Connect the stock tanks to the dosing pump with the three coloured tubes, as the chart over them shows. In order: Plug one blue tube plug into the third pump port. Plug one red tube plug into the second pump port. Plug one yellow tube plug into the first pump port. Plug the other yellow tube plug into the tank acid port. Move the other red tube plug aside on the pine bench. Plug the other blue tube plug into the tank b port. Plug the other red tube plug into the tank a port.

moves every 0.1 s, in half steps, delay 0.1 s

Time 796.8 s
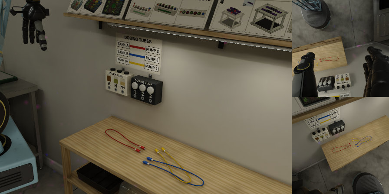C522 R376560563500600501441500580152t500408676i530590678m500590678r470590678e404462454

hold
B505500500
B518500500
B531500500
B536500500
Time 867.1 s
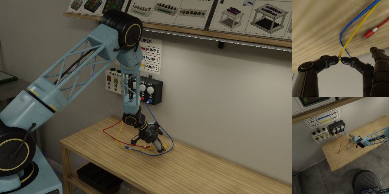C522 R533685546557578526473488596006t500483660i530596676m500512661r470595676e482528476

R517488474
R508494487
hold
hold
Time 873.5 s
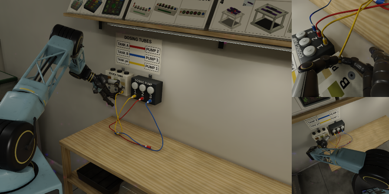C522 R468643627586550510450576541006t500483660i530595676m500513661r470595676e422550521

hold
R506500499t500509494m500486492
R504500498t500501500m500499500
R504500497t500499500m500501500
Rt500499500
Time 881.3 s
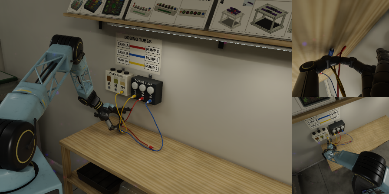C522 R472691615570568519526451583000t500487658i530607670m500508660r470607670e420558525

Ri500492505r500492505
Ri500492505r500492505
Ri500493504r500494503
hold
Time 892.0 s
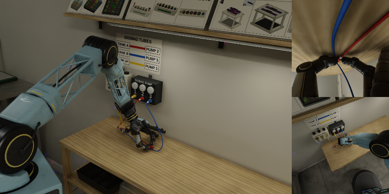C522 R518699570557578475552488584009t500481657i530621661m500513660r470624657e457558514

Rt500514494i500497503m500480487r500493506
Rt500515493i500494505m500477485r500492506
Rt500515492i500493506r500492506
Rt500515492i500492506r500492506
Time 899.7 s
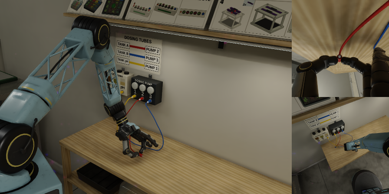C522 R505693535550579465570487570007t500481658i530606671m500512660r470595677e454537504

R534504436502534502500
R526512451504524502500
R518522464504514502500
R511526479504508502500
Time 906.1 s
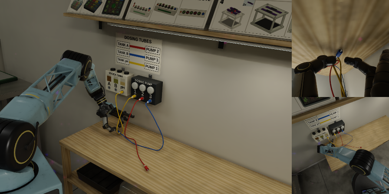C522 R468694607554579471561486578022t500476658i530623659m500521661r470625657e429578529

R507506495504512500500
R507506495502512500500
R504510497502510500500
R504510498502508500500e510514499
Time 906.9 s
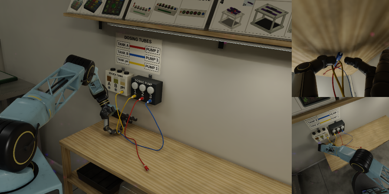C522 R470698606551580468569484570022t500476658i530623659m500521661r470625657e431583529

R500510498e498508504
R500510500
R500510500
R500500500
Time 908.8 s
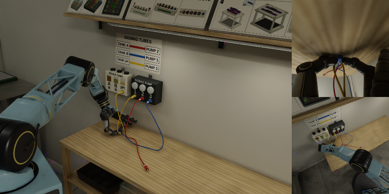C522 R470700606551580468569484570009t500481657i530616664m500513659r470620661e431584529

Ri500494504r500492506
Rr500492505
Rt500504498i500493504m500495498r500492505
Ri500492505m500494498r500492505
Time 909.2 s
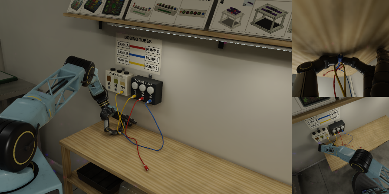C522 R470699606551580468569484570008t500482658i530610668m500513659r470609668e431583529

Ri500492505m500493497r500492505
Rt500505497i500492505r500492505
Ri500492505m500493497r500492504
Ri500492505r500492504
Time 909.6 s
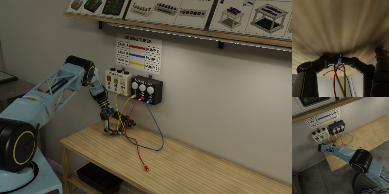C522 R470699606551580469569483570008t500482658i530608670m500513660r470599674e431583529

R496498502
R485484506
R466474514498496502500
R445478523498488500500t500504498m500494497r500499501
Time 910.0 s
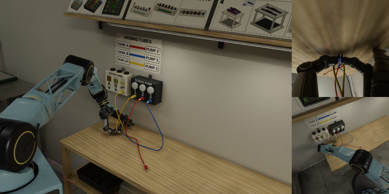C522 R466696608551580469568484571008t500482658i530602674m500513660r470596676e429582529

R430490528500482500500t500503499i500499500m500495498
R422496525500482500500t500502499i500502498m500496498r500504498
R420494510500482500500i500504497r500507496
R417494488500484500500r500509495
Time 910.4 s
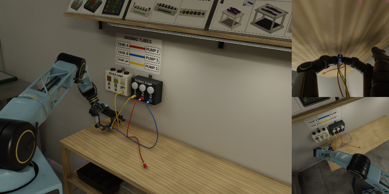C522 R450695612555580476558484580008t500482658i530602673m500513660r470598675e419579530

R420496466500488500500i500504498r500507496e471448492
R424498448500490500500
R429500439500492502500i500502499r500503498
R427498435500494502500t500503499r500502499
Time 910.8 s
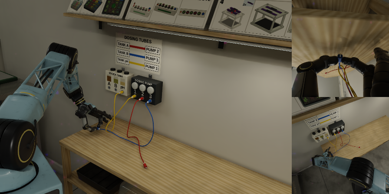C522 R433694603557580481551483584008t500482658i530606671m500513660r470605671e412566528

R431500439498494502500i500498501m500495497r500499501
R440506446498496500500t500504498i500496502m500494497r500496503e473468489
R455512458500498500500i500494503m500493497r500493504e481482494
R475520475502498500500t500503498i500494503m500496498e486498500
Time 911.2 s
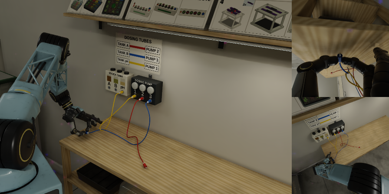C522 R420696591558580483548483586007t500482658i530603672m500513660r470603673e405558525

R489520491t500502499i500497502r500497501e494508503
R498512498i500502499r500502499e500510504
R500504500i500504498r500505497e498504502
Rt500503498m500495498e502504502
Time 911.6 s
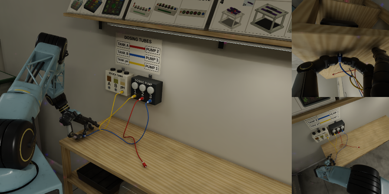C522 R419699590558580485547482586007t500482658i530602673m500513660r470601673e404559526

Rt500504498i500499500m500495497r500501500
Ri500496502m500494497r500497502
Ri500494503m500493497r500494503
Rt500505497i500494503m500492496r500495502
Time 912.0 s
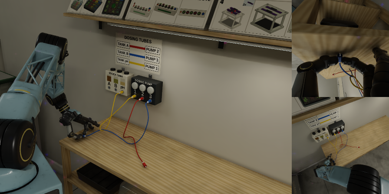C522 R419699590558580484547482586007t500482658i530602673m500513660r470601674e405559526

Ri500494503r500496502
Ri500494503r500497502
Ri500494503r500497501
hold
Rt500504498i500495502m500494497r500499500
R500500498498500500500t500502499i500498501m500498499r500501500
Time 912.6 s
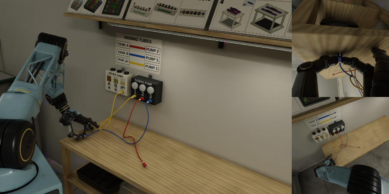C522 R419699590558580485547482586007t500482658i530600674m500513660r470595676e404559526

Rt500499500i500501500m500501500r500502500
Ri500501500
Rt500498500m500501500
Rt500498500m500501500
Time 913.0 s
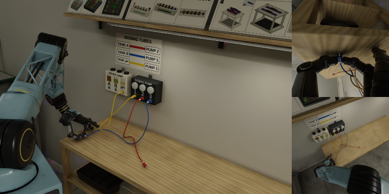C522 R419699590559580485547482586009t500481658i530601673m500514660r470597676e404559526

Rt500497500i500499500m500503500
Rt500494500i500505497m500507500r500508496
Rt500492500i500512492m500509500r500515491
Rt500494500i500516490r500516490
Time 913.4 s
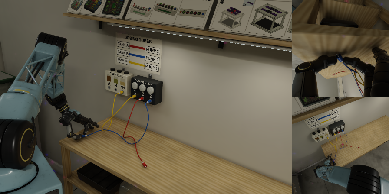C522 R419699590558580484547482586023t500475658i530608669m500521661r470606671e404559526

Rt500497500i500516489r500514490
Ri500511492r500514489
Ri500508494r500511491
Rr500508494
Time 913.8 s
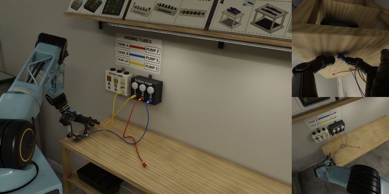C522 R419699590558580484547483586027t500473658i530622660m500524661r470620660e404559526

hold
Ri500501499
hold
hold
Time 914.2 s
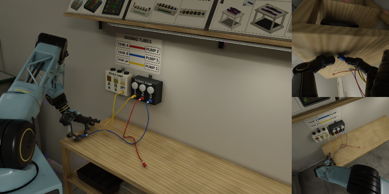C522 R419699590558580484547483586027t500473658i530624657m500524661r470625657e404559526

R500496498
R500474498
R500448500
R500424500500496500500
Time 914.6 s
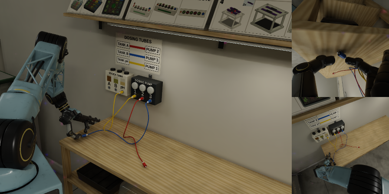C522 R419693590558580484547483586027t500473658i530624657m500524661r470624657e405555524

R502412500500492500500
R502408500500480502500e517422462
R502414498498468504500
R502442496497458506500
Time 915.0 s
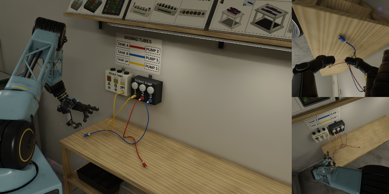C522 R419672590559581495530484594027t500473658i530624657m500524661r470624657e407539516

R500472496495452505500
R502492496495450505500
R502498496495450507500
R502498496495448507500
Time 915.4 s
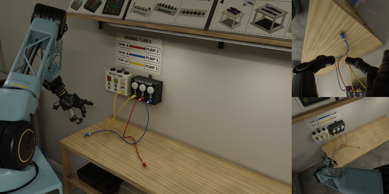C522 R419671590555583511498488599027t500473658i530625657m500524661r470624657e411528509

R502498496497448506500
R502500496497448506500e532468472
R504500497495448505500
R504498497497450506500
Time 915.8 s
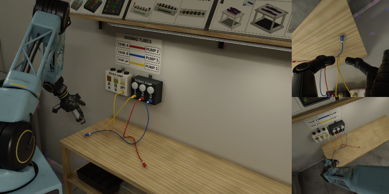C522 R420671590544585528459490591027t500473658i530625657m500524661r470624657e417521503

R502498496497450506500
R502498496497448506500
R504500497497448506500
R506500497497448506500
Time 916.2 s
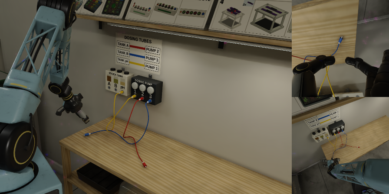C522 R420671589527587540428491569027t500473658i530624657m500524661r470624657e423516498

R504498497499448506500
R504500497499448506500e547490480
R506498497499448506500
R506500497501448506500
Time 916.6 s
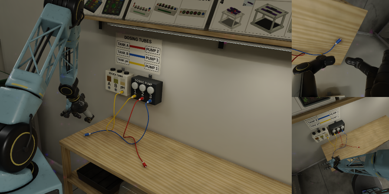C522 R420671589507589546407489535027t500473658i530625657m500524661r470624657e432514494

R506498499503448504500
R506498499503448504500
R506498501503448504500
R504500500505448507500
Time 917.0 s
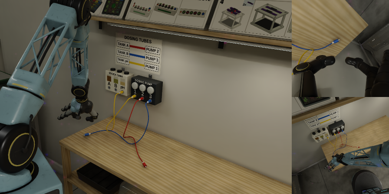C522 R420670588486587547401487496027t500473658i530625657m500524661r470624657e436513492

R504502498505448507500
R508500497505450505500
R504498498507450505500
R504498498507448505500
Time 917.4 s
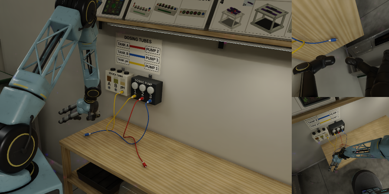C522 R421670587464584540413485453027t500473658i530625657m500524661r470624657e442517493

R506500499507448505500
R504500500507448505500e537532513
R504502498507450507500
R506510499507450507500
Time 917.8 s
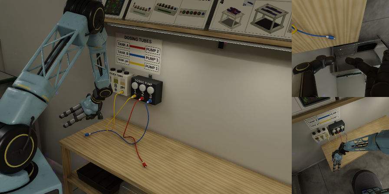C522 R421670587450582529434486426027t500473658i530625657m500524661r470624657e449523496

R506522501507452507500
R505546505507462507500
R505570505505472505500
R503578504504484502500
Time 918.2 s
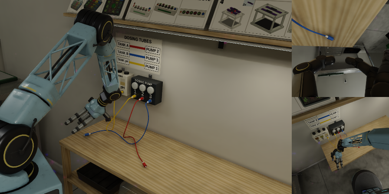C522 R422680587440578516460488409027t500473658i530625657m500524661r470624657e455536503

R503570504502492502500
R504556502
R504542502e513532512
R500522502e509518505
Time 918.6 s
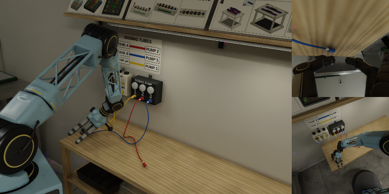C522 R423693587438578514464488408027t500473658i530625657m500524661r470624657e459547508

Re504504500
hold
R500500498
hold
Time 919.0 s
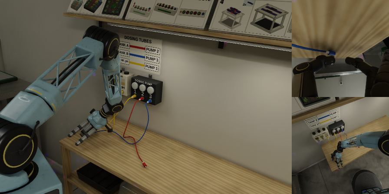C522 R423694588439578514464488408027t500473658i530625657m500524661r470624657e459548508

hold
R501498506497486494500
R501498512496470485500e423504539
R496500518496462481500e391508551
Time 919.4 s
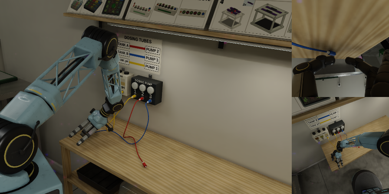C522 R423694589441581507473488405027t500473658i530625657m500524661r470624657e452548512

R496500518496458481500e387516549
R500502516496456479500e390522545
R500504518499458478500e392524539
R496504518501458478500e395524532
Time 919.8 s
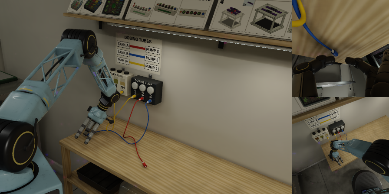C522 R423694592454588489502488401027t500473658i530625657m500524661r470624657e430552521

R496506516502458480500e400528526
R498504514502466484500e415526520
R499504510501476488500e434522514
R500502504501486492500
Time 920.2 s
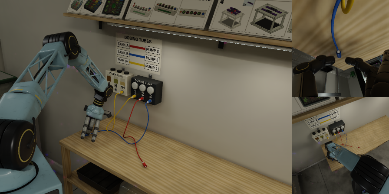C522 R423695595468593480525488404027t500473658i530625657m500524661r470624657e412558525

hold
hold
hold
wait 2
R500500500
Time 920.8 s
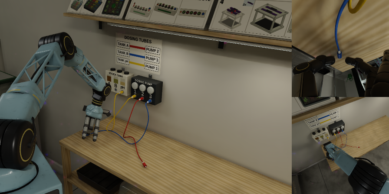C522 R423695595471593480527488405027t500473658i530625657m500524661r470624657e410558525

R498504500
R496508500e485508504
R498508500e479512506
R498508500e483512504
R500510498e492510503
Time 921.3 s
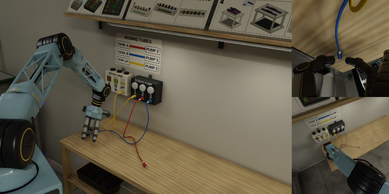C522 R422697595470593480527488405027t500473658i530625657m500524661r470624657e407560526

R500510498
R500508500
R500508500
R500510500
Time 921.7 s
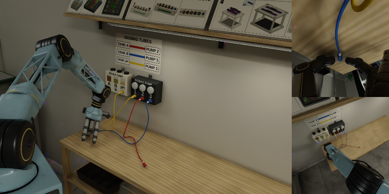C522 R422699595470593480527488405027t500473658i530625657m500524661r470624657e407562527

R500510500
R500510500
R500498498
hold
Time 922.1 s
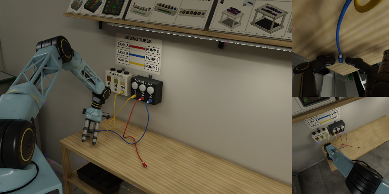C522 R422700595470593480527488404026t500474657i530625657m500524661r470624657e407562527

hold
hold
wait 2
Rt500502500m500497500
Rt500505500m500494500
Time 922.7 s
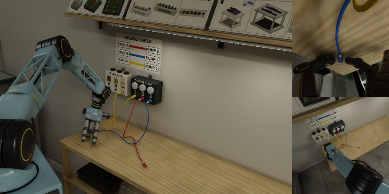C522 R422700595471593480527488405026t500474658i530625657m500523661r470624657e407562527

R500502500
Rt500504500m500494500
Rt500503500m500494500
Rt500503500m500494500
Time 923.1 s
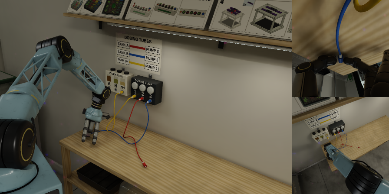C522 R422700595471593480527488405013t500479658i530625657m500515661r470624657e407562527

Rt500503500m500494500
Rt500504500m500494500
Rt500500499m500498498
Rt500502498i500497503m500496496r500498501
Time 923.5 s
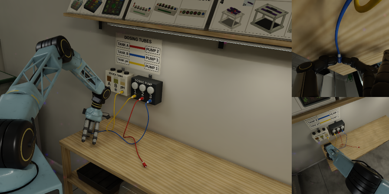C522 R422700595471593480527488405009t500480658i530625657m500512662r470624657e407562527

Rt500503497i500493506m500493495r500494505
Ri500493506r500492506
Rt500505498i500492506m500492497r500492506
Ri500492506r500492506
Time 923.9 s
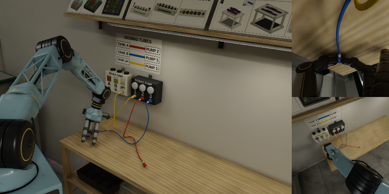C522 R422700595471593480527488405008t500481657i530618663m500512660r470617663e407562527

Rt500504499i500492506m500494498r500492505
Rt500502499i500492505m500497498r500492505
Ri500494504r500492505
Ri500497502m500496498
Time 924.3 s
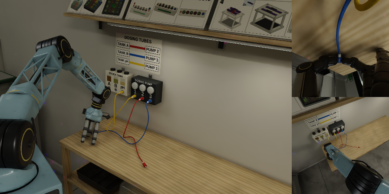C522 R422700595471593480527488405008t500481657i530609669m500512660r470606670e407562527

R500502500i500496502
Rt500503499m500495498r500497502
Ri500497502
Ri500496502r500499500
Ri500497502r500502499
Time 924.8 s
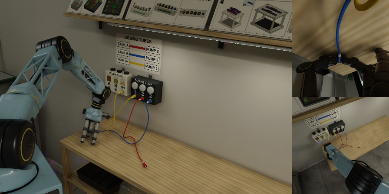C522 R422700595471593479527487405008t500481657i530608670m500512660r470603672e407563527

Ri500498501m500494497r500503498
Ri500499500r500504498
hold
R498498496
R496488485500498502500
R491480471498496504500
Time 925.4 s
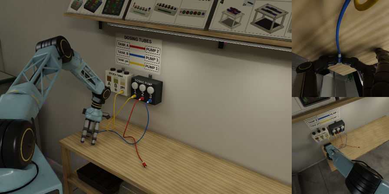C522 R422700594470593479528487405008t500481658i530607669m500512660r470607670e407561526

R484482452497492506500
R479490439495490505500t500504498i500498502m500493496r500497501
R479496439493490505500t500505498i500496503m500492496r500495503
R484500450493490505500i500494504r500493504
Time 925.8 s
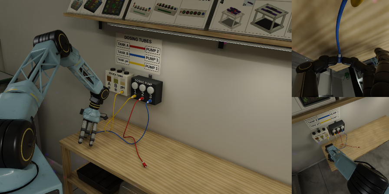C522 R419697584469592475533486407008t500481658i530607670m500512660r470605671e405554524

R490510469i500492504r500493504
R496514483498496502500r500493503
R499510494498498502500t500503498i500495502m500494497r500495502
Rt500502499i500501500m500496498r500501499
